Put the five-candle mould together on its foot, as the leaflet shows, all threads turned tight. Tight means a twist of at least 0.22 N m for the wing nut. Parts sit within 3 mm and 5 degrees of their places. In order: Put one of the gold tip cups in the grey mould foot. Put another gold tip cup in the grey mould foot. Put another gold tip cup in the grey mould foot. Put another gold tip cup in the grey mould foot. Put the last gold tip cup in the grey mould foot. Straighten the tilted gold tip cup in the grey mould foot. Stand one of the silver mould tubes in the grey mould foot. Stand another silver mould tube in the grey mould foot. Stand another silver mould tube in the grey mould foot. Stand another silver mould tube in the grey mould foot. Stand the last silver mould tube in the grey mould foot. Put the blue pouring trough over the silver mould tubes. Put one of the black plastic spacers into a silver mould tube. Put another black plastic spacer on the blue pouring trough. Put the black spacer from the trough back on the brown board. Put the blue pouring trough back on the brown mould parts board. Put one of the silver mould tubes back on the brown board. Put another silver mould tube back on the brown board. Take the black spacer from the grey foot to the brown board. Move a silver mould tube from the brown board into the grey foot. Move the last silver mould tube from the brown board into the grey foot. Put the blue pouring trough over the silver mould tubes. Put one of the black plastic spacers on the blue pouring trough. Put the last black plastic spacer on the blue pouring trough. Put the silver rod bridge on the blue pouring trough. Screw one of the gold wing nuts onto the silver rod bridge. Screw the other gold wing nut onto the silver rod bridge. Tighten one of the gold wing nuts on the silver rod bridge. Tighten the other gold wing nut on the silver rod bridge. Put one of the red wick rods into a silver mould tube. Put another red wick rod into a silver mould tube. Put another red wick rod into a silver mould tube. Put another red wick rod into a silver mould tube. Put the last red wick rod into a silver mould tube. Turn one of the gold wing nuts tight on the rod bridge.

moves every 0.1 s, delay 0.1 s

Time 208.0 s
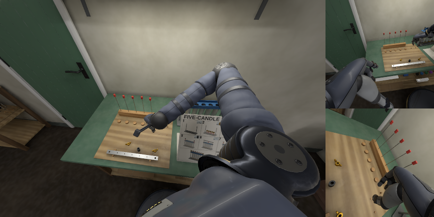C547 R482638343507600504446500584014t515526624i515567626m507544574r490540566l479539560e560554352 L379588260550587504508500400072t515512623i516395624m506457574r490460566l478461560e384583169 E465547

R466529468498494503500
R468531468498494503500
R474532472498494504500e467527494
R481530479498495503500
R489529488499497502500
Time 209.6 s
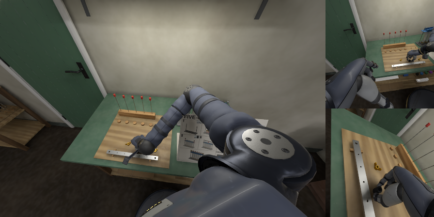C547 R463664325500600501436499576006t515532625i515562626m507544574r490540566l479539560e535577349 L379588260550587504508500400072t515512623i516395624m506457574r490460566l478461560e384583169 E465547

Rt501507497i501492497m500500498r500500498l500500499
Rt501512496i502487495m500500497r500500497l501500497
Rt501515495i502486495
Ri502487496m500500497r500500497l501501497
R500498500t502514496m500500497r500500497l501500497
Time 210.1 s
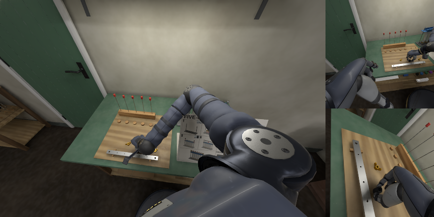C547 R463664325500600501436499577004t514533624i516559625m507544572r490540563l479539557e535577349 L379588260550587504508500400072t515512623i516395624m506457574r490460566l478461560e384583170 E465547

R500489500m500500497e500491503
R501478502500498500500m500500497r500500497l500500498e502483505
R507470508500493500500e515473508
R514467515500488500500i502487495m500500497r500501497l500500498e532465510
R522466523499484500500e547460507
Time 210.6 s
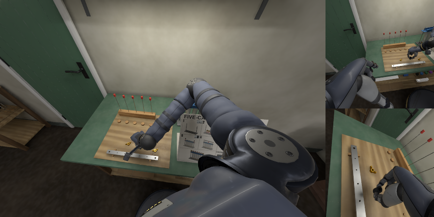C547 R465654327500600501431499572004t515533624i516560625m507544568r490540559l479540554e538570352 L380588260550587504508500400072t515512623i516395624m506457574r490460566l478461560e385583170 E465547

R530467527499481499500m500500497r500501498l500501498e560461501
R535468529500481500500e571473491
R538471528500481500500m500500497r500501499e575483482
R540474528500481500500e571485476
R541476526500481500500t503514496m500501498r500501499l500501499e560483473 Le499500500
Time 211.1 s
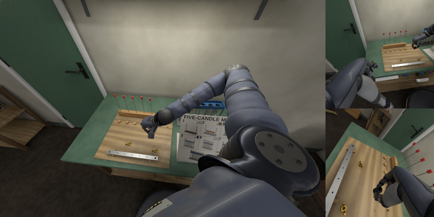C547 R482638341500600500411500545004t515533624i516559625m507544564r490541557l478541552e570555349 L379588260550587504508500400072t515512623i516395624m506457574r490460566l478461560e384584169 E465547

R538480523500483500500e546483474 Le499500500
R533482520500485500500e536487476
R532485518500486499500r499502499e531497477
R534486516500485499500e531506475
R536486516500485499500e528509476
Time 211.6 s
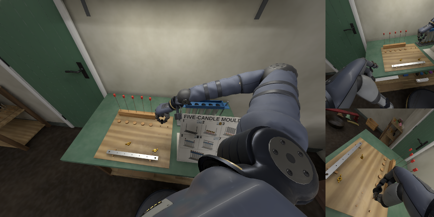C547 R501628353500600500402500518004t515533624i516559625m507545562r490543556l478541551e595548335 L379588260550587504508500400072t515512623i516395624m506457574r490460566l478461560e384583169 E465547

R540485517500483500500e525509475
R545484517500481499500
R548483518500480499500
R550484517499480499500
R551485516499480499500
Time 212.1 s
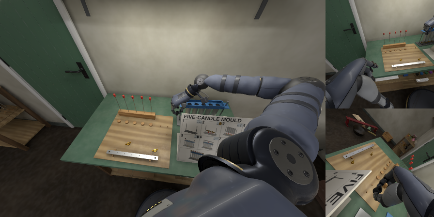C547 R524619362500600501401500486004t515533624i516559625m507545562r490543556l478542551e608552322 L379587260550587504508500400072t515512623i516395624m506457574r490460566l478461560e384583169 E465547

R551485516499480499500
R551485515500481499500
R551486514500481499500
R552487513500480498500
R553488513499480498500
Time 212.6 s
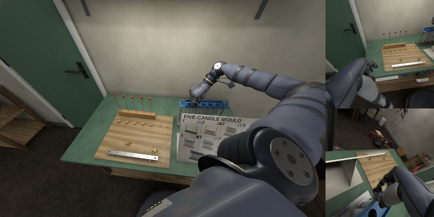C547 R551611369498600501412499452004t516533624i516559625m507545562r490543556l478542551e611553317 L379587260550587504508500400072t515512623i516395624m506457574r490460566l478461560e384583169 E465547

R553489513499480498500
R553489512500480498500
R553489511500480498500
R554490511499480497500
R543493508499485497500
